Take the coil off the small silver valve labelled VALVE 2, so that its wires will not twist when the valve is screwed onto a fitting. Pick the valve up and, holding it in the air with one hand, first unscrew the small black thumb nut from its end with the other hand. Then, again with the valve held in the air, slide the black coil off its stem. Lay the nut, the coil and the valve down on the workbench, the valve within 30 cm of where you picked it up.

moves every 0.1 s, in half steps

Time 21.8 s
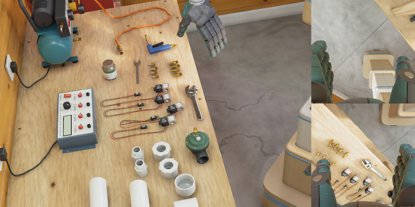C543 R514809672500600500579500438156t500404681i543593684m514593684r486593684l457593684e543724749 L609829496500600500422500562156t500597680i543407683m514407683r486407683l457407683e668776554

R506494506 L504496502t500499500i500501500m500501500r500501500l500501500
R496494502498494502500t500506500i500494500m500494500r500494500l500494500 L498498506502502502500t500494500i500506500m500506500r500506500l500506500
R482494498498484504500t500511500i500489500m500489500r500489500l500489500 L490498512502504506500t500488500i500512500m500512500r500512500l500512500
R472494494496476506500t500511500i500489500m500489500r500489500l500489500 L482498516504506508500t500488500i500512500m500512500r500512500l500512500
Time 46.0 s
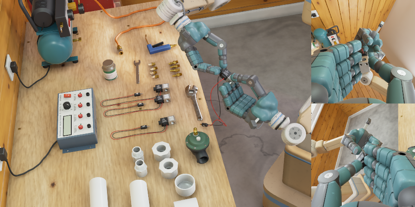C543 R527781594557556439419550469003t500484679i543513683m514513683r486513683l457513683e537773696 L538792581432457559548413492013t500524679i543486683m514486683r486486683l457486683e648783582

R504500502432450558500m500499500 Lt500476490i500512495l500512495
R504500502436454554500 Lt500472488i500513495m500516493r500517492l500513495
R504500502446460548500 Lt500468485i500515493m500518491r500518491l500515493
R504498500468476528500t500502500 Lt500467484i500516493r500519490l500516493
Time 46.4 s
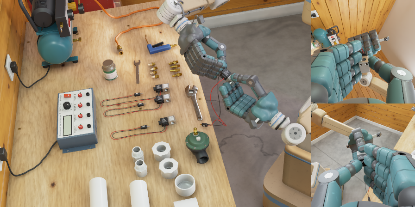C543 R527782594558549435428493431003t500484679i543513683m514513683r486513683l457513683e538775700 L538792581432457559548413492012t500524679i543486683m514486683r486486683l457486683e648783582

R504496500490492510500 Lt500469486i500515494m500518492r500518491l500515494
Lt500473489i500513495m500515493r500516492l500513495
R506496500500500500500i500499500l500499500 Lm500516493
Lt500477491i500511496m500514494r500515493l500511496
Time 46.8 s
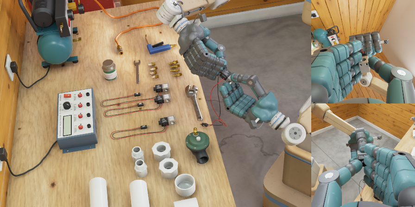C543 R527782594558548434431486429003t500484679i543513683m514513683r486513683l457513683e538775700 L538792581432457559548413492012t500524679i543486683m514486683r486486683l457486683e648783582

Lt500474490i500512495m500515493r500516493l500512495
Lt500469486i500515494m500518492r500518491l500515494
Rt500501500 Lt500467484i500516493m500518491r500519490l500516493
Rt500499500i500501500m500501500r500501500l500501500
Rt500498500i500502500m500502500r500502500l500502500 Lt500467485r500519491
Rt500498500i500503500m500503500r500503500l500503500
R504496500t500497500i500503500m500503500r500503500l500503500
Rt500494500i500505500m500506500r500506500l500505500 Lt500469486i500515494m500517492r500518491l500515494
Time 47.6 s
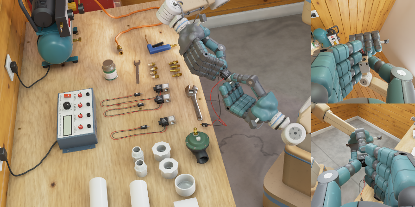C543 R527782594558548434431486429008t500482680i543516683m514516683r486516683l457516683e538775700 L538792582432457559548413492012t500524679i543486683m514486683r486486683l457486683e648783582

Rt500493500i500505500m500506500r500506500l500505500 Lt500474489i500513495m500515493r500516492l500513495
Rm500504500r500504500 Lt500478492i500511496m500513494r500514493l500511496
Rt500497501
R504496500502502498500
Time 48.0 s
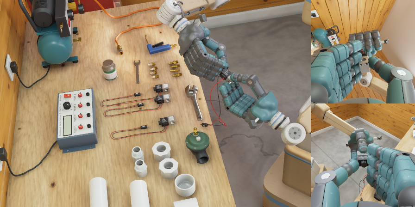C543 R527782594558548434431487429018t500476680i543520683m514520683r486520683l457520683e538775700 L538791582432457559548413492012t500524679i543486683m514486683r486486683l457486683e648783582

R504494502518514486500
R502492502536526470500
R502492502552538454500
R504494500564548444500
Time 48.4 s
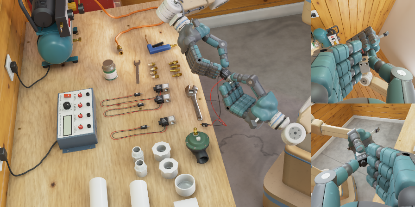C543 R526781594557552437419527448019t500476680i543520683m514520683r486520683l457520683e537774699 L538791582432457559548413492012t500524679i543486683m514486683r486486683l457486683e648783582

R504494498568552442500
R502492498568552442500
R502492498570550440500
R502494498570552440500
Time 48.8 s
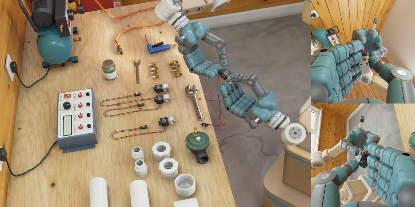C543 R526781594559558444434574507019t500476680i543520683m514520683r486520683l457520683e536772693 L538792582432457559548413492012t500524679i543486683m514486683r486486683l457486683e648783582

R502494498568552440500
R502496500568552440500
R502498500570550440500
R502498498570550440500
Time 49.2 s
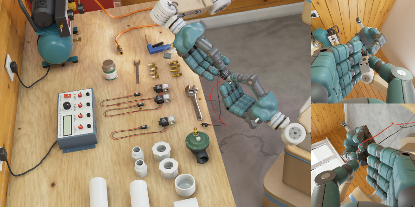C543 R526781593565558451485574566019t500476680i543520683m514520683r486520683l457520683e535771686 L538792582432457559548413492012t500524679i543486683m514486683r486486683l457486683e648783582

R502498498570552442500
R502498500570552442500
R502498500568552442500
R502498500568552440500
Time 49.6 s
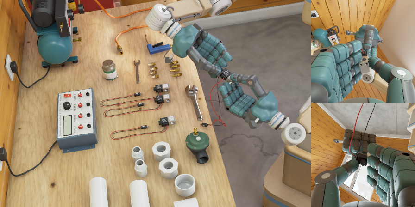C543 R525781593571552453540525588019t500476680i543520683m514520683r486520683l457520683e535770682 L538792581432457559548413492012t500524679i543486683m514486683r486486683l457486683e648783582

R502500502568550440500
R502500502570550440500
R504500502570552442500
R504500504570552442500
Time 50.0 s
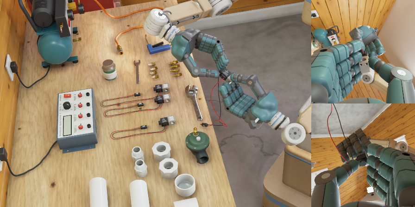C543 R525782593574545450567458561019t500476680i543520683m514520683r486520683l457520683e536771682 L538792581432457559548413492012t500524679i543486683m514486683r486486683l457486683e648783582

R506498506568552440500
R504498504568552440500
R506498504568550440500
R508498504568550440500
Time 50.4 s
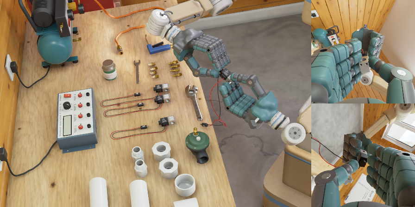C543 R525782594572539443549413501019t500476680i543520683m514520683r486520683l457520683e537773688 L538792582432457559548413492012t500524679i543486683m514486683r486486683l457486683e648783582

R508498504568552440500
R506496504568552440500
R508496504568550440500
R508496502568550440500
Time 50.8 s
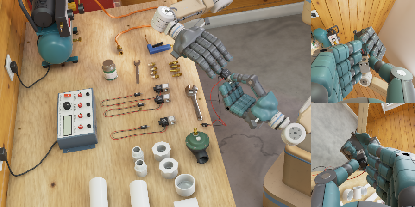C543 R526782594566540436497417444019t500476680i543520683m514520683r486520683l457520683e538775695 L538792582432457559548413492012t500524679i543486683m514486683r486486683l457486683e648783582

R508496502564548444500
R506494502554540452500
R506494500532524472500
hold
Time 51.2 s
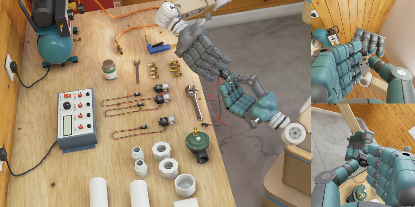C543 R527782594561544434461445427019t500476680i543520683m514520683r486520683l457520683e538776699 L538791582432457559548413492012t500524679i543486683m514486683r486486683l457486683e648783582

hold
hold
R504496502t500505500i500495500m500495500r500495500l500495500
hold
Rt500505500
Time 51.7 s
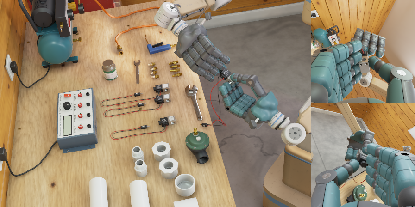C543 R526782594562543434461444427013t500478681i543517683m514517683r486517683l457517683e538776699 L538792581432457559548413492012t500524679i543486683m514486683r486486683l457486683e648783582

Rt500505500i500496500m500496500r500496500l500496500
Rt500503499i500499500m500499500r500499500l500499500
Rt500506497i500498499m500498499r500498499l500498499
Rt500510496i500497499m500497499r500497499l500497499
Rt500512495i500496498m500496498r500496498l500496498
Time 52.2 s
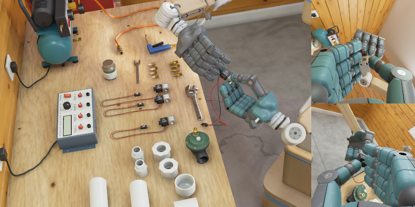C543 R526782594562543434461444427005t500483679i543514683m514514683r486514683l457514683e538775699 L538792581432457559548413492012t500524679i543486683m514486683r486486683l457486683e648783582

R504496500490494508500t500507497i500498499m500498499r500497499l500498499
R504498500474482522500t500503500i500499500m500499500r500498500l500499500
R502498500456468538500t500500501r500499500 Lt500475491m500514494r500515493
R502498498440456552500 Lt500472488i500513495m500516493r500517492l500513495
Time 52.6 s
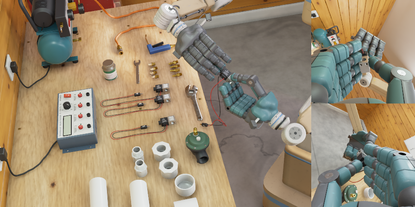C543 R526782594564541435480427435003t500484679i543513683m514513683r486513683l457513683e538776698 L538791581432457559548413492012t500524679i543486683m514486683r486486683l457486683e648783582

R504496496432450558500t500502499
R504496496432448560500
R504496496430448562500 Lt500469486i500515494m500517492r500518491l500515494
R504496496430448562500 Lt500467484m500518491r500519490
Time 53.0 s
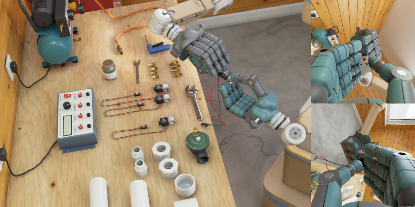C543 R526783594570538440536408483002t500484679i543513683m514513683r486513683l457513683e538775691 L538791581432457559548413492012t500524679i543486683m514486683r486486683l457486683e648783582

R504494496430448562500t500502500 Lt500467485r500519491
R506492496430448562500
R506492498430448562500
R508492498432448562500
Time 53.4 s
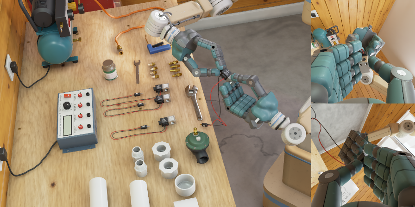C543 R525782593574542448566441546002t500485679i543513683m514513683r486513683l457513683e536772684 L538792581432457559548413492012t500524679i543486683m514486683r486486683l457486683e648783582

R508492498432448562500
R508492498430448562500
R508492500430448562500
R508494502430448562500
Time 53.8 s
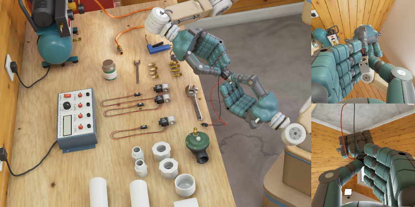C543 R526782592572550452552506585002t500485680i543513683m514513683r486513683l457513683e536770681 L538792581432457559548413492012t500524679i543486683m514486683r486486683l457486683e648783582

R508494502430448560500
R508494502430448562500
R508494502430448562500
R508496504432448562500
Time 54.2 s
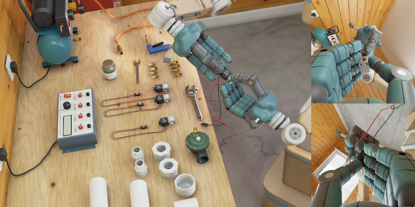C543 R526781593566557452501565576002t500485679i543513683m514513683r486513683l457513683e535771684 L538792582432457559548413492012t500524679i543486683m514486683r486486683l457486683e648783582

R508496504432450560500 Lt500469486m500517492
R508498504430448560500
R508498504430448560500
R508498504430448560500
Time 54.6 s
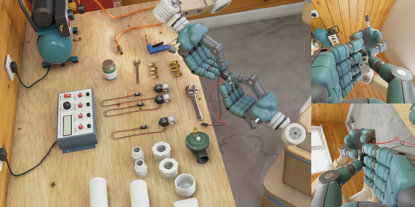C543 R527781593560559446445579525002t500485679i543513683m514513683r486513683l457513683e536772690 L538792581432458559548412492012t500524679i543486683m514486683r486486683l457486683e648783582

R506498504430450560500 Lt500467485m500518491
R504500504432450558500
R506500504432448560500 Lr500520490
R504500504430448560500
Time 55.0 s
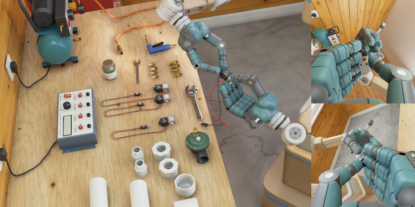C543 R527781594557555439418543463002t500485679i543513683m514513683r486513683l457513683e537773697 L538792581431457559548413492012t500524679i543486683m514486683r486486683l457486683e648783581

R504502502432452558500
R504502502440456552500
R504500502456468538500
R504498500478484518500
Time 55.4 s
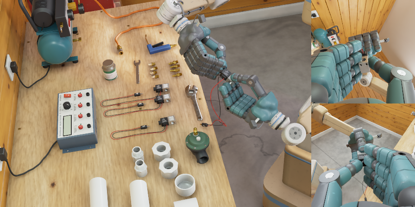C543 R527782594558548434430489430002t500485679i543513683m514513683r486513683l457513683e538775700 L538792581432457559548413492012t500524679i543486683m514486683r486486683l457486683e648783582

hold
hold
hold
Rt500499499i500501500m500501500r500501500l500501500
Rt500495501i500505501m500505501r500505501l500505501
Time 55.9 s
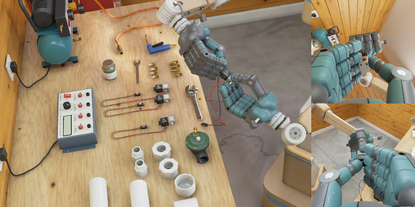C543 R527782594558548434431486429003t500485679i543513683m514513683r486513683l457513683e538775700 L538792581432457559548413492012t500524679i543486683m514486683r486486683l457486683e648783582

Rt500492501i500507501m500507501r500507501l500507501
Rt500492501i500507501m500507501r500507501l500507501
R504496500i500504500l500504500 Lt500472488i500514494m500517492r500518491l500514494
Rm500502500r500502500 Lt500476491i500511495m500514493r500516492l500511495
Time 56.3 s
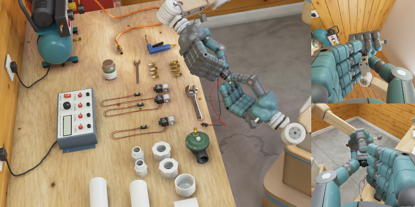C543 R527782594558548434431486429017t500477680i543520684m514520684r486520684l457520684e538775700 L538791582432457559548413492012t500524679i543486683m514486683r486486683l457486683e648783582

Lt500479492i500511496m500514494r500515493l500510496
R504496500504502498500 Lt500478492
R502494502518514486500
R502492502536526470500
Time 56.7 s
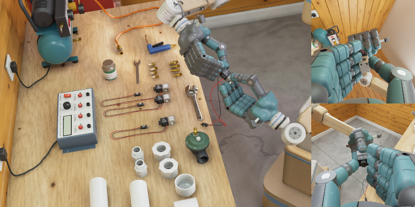C543 R527782594558550435426499433019t500476680i543521684m514521684r486521684l457521684e538775700 L538792582432457559548413492012t500524679i543486683m514486683r486486683l457486683e648783582

R504492502552538454500
R504492498562548446500
R504492498568552442500
R502492498570552440500
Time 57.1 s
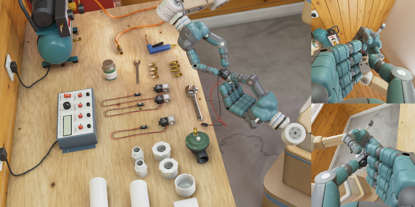C543 R527781594557556440420555475019t500476680i543521684m514521684r486521684l457521684e537773697 L538792582432457559548413492012t500524679i543486683m514486683r486486683l457486683e648783582

R502492500570552440500
R502494500570552440500
R502496498568550440500
R502496498568552440500
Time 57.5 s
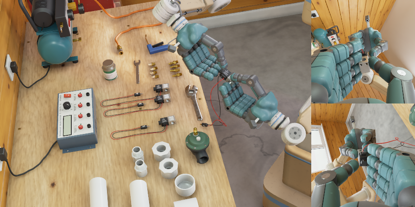C543 R526781593562558447456581539019t500476680i543521684m514521684r486521684l457521684e536772690 L538792581432457559548413492012t500524679i543486683m514486683r486486683l457486683e648783582

R502496498570552440500
R502498498570550440500
R502498498570550442500
R502498500570552442500
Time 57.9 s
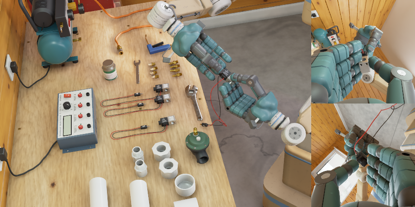C543 R526781593568556453514554583019t500476680i543521684m514521684r486521684l457521684e535770683 L538792581432457559548413492012t500524679i543486683m514486683r486486683l457486683e648783582

R502498500568552442500
R502500502568552442500
R502500502568552440500
R502500502570552440500
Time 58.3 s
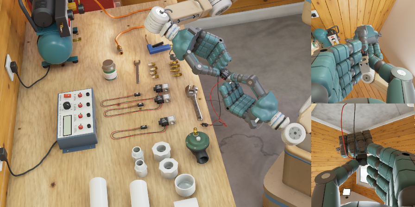C543 R525781593573548452559491580019t500476680i543521684m514521684r486521684l457521684e535770681 L538792581432457559548413492012t500524679i543486683m514486683r486486683l457486683e648784582

R504500504570550440500
R504498504568550442500
R504498504568552442500
R506498504568552440500
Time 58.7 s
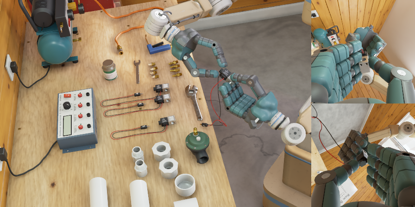C543 R525782593573542446564430533019t500476680i543521684m514521684r486521684l457521684e536772685 L538792581432457559548413492012t500524679i543486683m514486683r486486683l457486683e648783582

R506500504568552440500
R506498504570552440500
R508496504568550440500
R508496504568550440500
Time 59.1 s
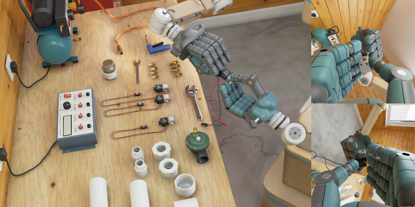C543 R526782594569539439526408470019t500476680i543521684m514521684r486521684l457521684e538775692 L538792582432457559548413492012t500524679i543486683m514486683r486486683l457486683e648783582

R508496502568552440500
R508496502568552440500
R508496504562546444500
R506494502554540452500
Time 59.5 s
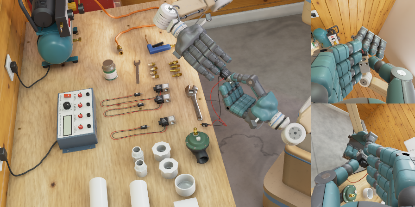C543 R526782594563542435471435430019t500476680i543521684m514521684r486521684l457521684e538776698 L538791582432457559548413492012t500524679i543486683m514486683r486486683l457486683e648783582

R506496500532524472500
R504496500510508490500
hold
hold
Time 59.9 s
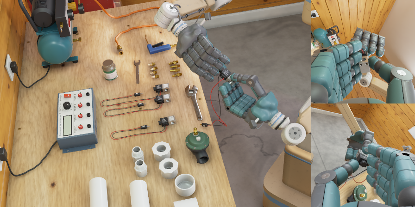C543 R526782594562543434460445427019t500476680i543521684m514521684r486521684l457521684e538776699 L538792581432457559548413492012t500524679i543486683m514486683r486486683l457486683e648783582

R506496502t500503500i500497500m500497500r500497500l500497500
Rt500505500i500495500m500495500r500495500l500495500
Ri500495500m500495500r500495500l500495500
Rt500505500i500495500m500495500r500495500l500495500
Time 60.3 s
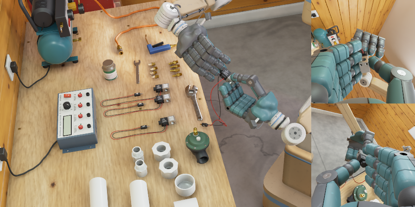C543 R527782594562543434461445427011t500479680i543516684m514516684r486516684l457516684e538776699 L538791581432457559548413492012t500524679i543486683m514486683r486486683l457486683e648783582

Rt500501500i500499500m500499500r500499500l500499500
Rt500503498i500499499m500499499r500499499l500499499
Rt500507497i500498499m500498499r500498499l500498499
R504496500t500512495i500496498m500496498r500496498l500496498
hold
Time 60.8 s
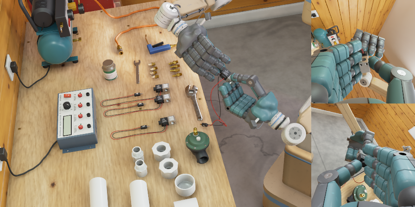C543 R526782594562543434461445427004t500484678i543514683m514514683r486514683l457514683e538776699 L538792581432457559548413492012t500524679i543486683m514486683r486486683l457486683e648783582

Rt500508497r500496499
R504496500496498504500t500506498r500497499
R504496500482488516500t500502500i500499500m500499500r500499500l500499500
R502496500464474530500t500501500
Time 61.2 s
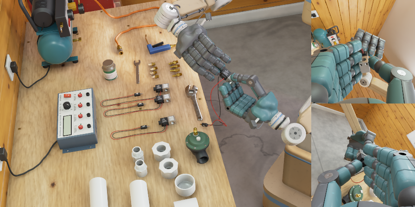C543 R526782594563542434470435430003t500484679i543513682m514513682r486513682l457513682e538776699 L538791581432457559548413492012t500524679i543486683m514486683r486486683l457486683e648783582

R502498498448462546500t500500501i500501500m500501500r500500501l500501500 Lm500513494
R502498498436452556500i500500501m500500501l500500501
R502496498432448560500t500501500 Lt500476491m500514494l500511496
R504496496430448562500 Lt500472488i500513495m500516493r500517492l500513495
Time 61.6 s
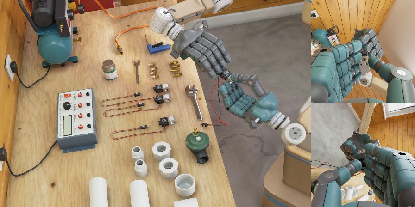C543 R526782594569539439523408468004t500483680i543513683m514513683r486513683l457513683e538775693 L538792581432457559548413492012t500524679i543486683m514486683r486486683l457486683e648783582

R504496496430448562500t500503499i500499500m500499500r500499500l500499500 Lt500476491i500511496m500514494r500516493l500511496
R504494496430448562500 Lt500472489i500513495m500516493r500517492l500513495
R504494496430448560500 Lt500469486i500515494m500517492r500519491l500515494
R506494498430448560500 Lt500467484m500518491r500520490
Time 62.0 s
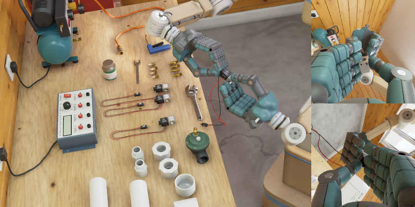C543 R525782593574540446562428532004t500484679i543513683m514513683r486513683l457513683e537773686 L538792581432457559548413492012t500524679i543486683m514486683r486486683l457486683e648783582

R506492498430448562500 Lt500467485
R506492498432450562500
R508492498432450562500r500499500
R508492498430448562500
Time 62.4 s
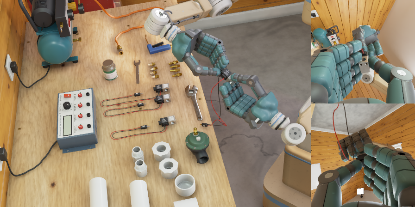C543 R526782593573548452560489579003t500484679i543513683m514513683r486513683l457513683e536771682 L538792581432457559548413492012t500524679i543486683m514486683r486486683l457486683e648783582

R508492500430448562500
R508494500430448562500
R508494502430448560500r500498499
R508494504430448560500
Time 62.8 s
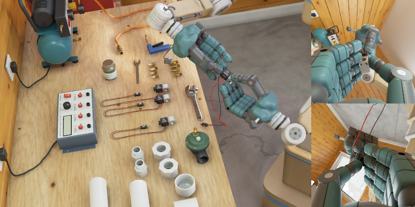C543 R526781593569555452516553583003t500484679i543513683m514513683r486513683l457513683e535770682 L538792581432457559548413492012t500524679i543486683m514486683r486486683l457486683e648783582

R508496504430448562500
R508496504432450562500
R508496504432450560500i500499500l500499500 Lt500471487i500514494m500516492r500518491l500514494
R508496504430448560500 Lt500467485i500515493m500518491r500520490l500515493
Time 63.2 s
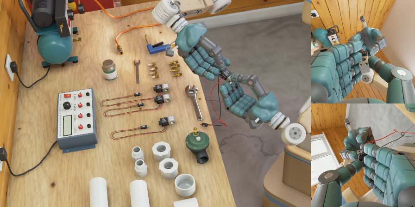C543 R526781593561559447457581541003t500484679i543513683m514513683r486513683l457513683e536771688 L538792582432457559548413492012t500524679i543486683m514486683r486486683l457486683e648783582

R506498504430448560500 Lt500471488i500513495m500516493r500518492l500513495
R506498502430448560500 Lt500474490i500512495m500515493r500516492l500512495
R506500504430448560500
R506500504432450560500 Lt500476491i500511496m500514494l500511496
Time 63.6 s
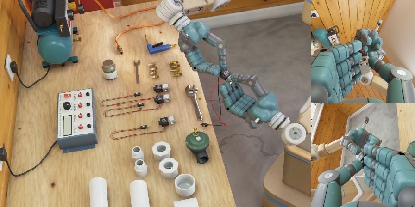C543 R527781594557556440421556477002t500484679i543512683m514512683r486512683l457512683e536773695 L538792581432457559548413492012t500524679i543486683m514486683r486486683l457486683e648783582

R506500502430450560500 Lt500472488i500513495m500515493r500517492l500513495
R504500502432450558500 Lt500468486i500514494m500517492r500519491l500514494
R504500502436452554500 Lt500467485i500515494m500518492l500515494
R504500502446460548500
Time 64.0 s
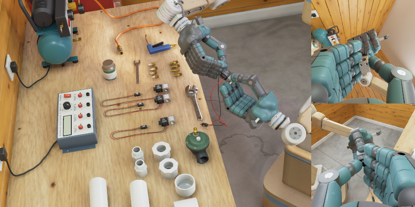C543 R527782594558549435426499433002t500484679i543512683m514512683r486512683l457512683e538774700 L538792581432457559548413492012t500524679i543487683m514487683r486486683l457487683e648783581

R504498500468476528500
R504496500488492510500
hold
R506496500
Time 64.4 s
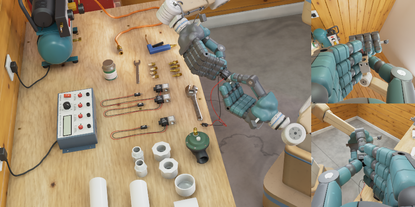C543 R527782594558548434431486429002t500484679i543512683m514512683r486512683l457512683e538775700 L538791581432457559548413492012t500524679i543487683m514487683r486486683l457487683e648783582

hold
Rt500501500r500499500
Rt500499500i500501500r500501500l500501500
Rt500498500i500502500m500502500r500502500l500502500
Rt500497500i500503500m500503500r500503500l500503500
Rt500497500i500503500m500503500r500503500l500503500
Rt500496500i500504500m500504500r500504500l500504500 Lt500469486i500514494m500517492l500514494
Ri500503500r500504500l500503500 Lt500473489i500512495m500515493r500517492l500512495
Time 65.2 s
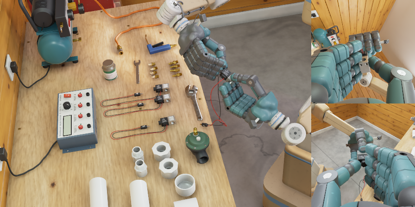C543 R527782594558548434431486429010t500481679i543516683m514516683r486516683l457516683e538775700 L538792582432457559548413492012t500524679i543486683m514487683r486486683l457487683e648783582

Rt500499500m500503500 Lt500478492i500510496m500513494r500515493l500510496
Rt500499500i500502500m500502500r500502500l500502500
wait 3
Rt500499501
R504498500t500498501
